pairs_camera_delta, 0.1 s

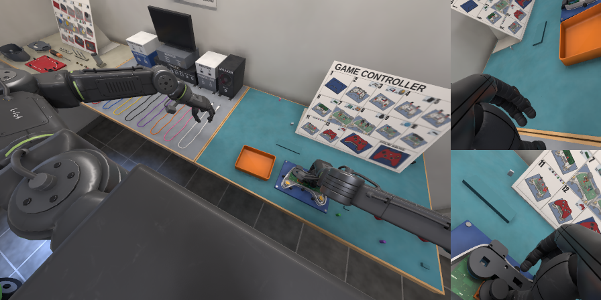R 310 93 551, 2 50 87, 48 -77 43, 15, tips 12 21 105, 13 59 105, 6 37 61, -8 34 55, -18 33 50. L -83 -119 591, 0 52 86, -98 17 -10, 25, tips 12 -20 105, 20 -58 105, 5 -58 105, -8 -34 55, -18 -33 50. Base. Head 29 59. Camera 566, 0 -52 -86

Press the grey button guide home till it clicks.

R: position x=-3 y=+2 z=-9 rotation rx=-1.1 ry=-0.4 rz=+0.3 thumb thumb_x=+0 thumb_y=+0 thumb_z=+0 index index_x=-1 index_y=+0 index_z=+0 middle middle_x=+0 middle_y=+0 middle_z=+1 ring ring_x=+0 ring_y=+0 ring_z=+1 little little_x=+0 little_y=+0 little_z=+0 | L: position x=+0 y=+0 z=+0 thumb thumb_x=+0 thumb_y=+1 thumb_z=+0 middle middle_x=+0 middle_y=+0 middle_z=+0 ring ring_x=+0 ring_y=+0 ring_z=-1 little little_x=+0 little_y=-1 little_z=-1 | base forward=+0 left=+0 turn_left=+0.0
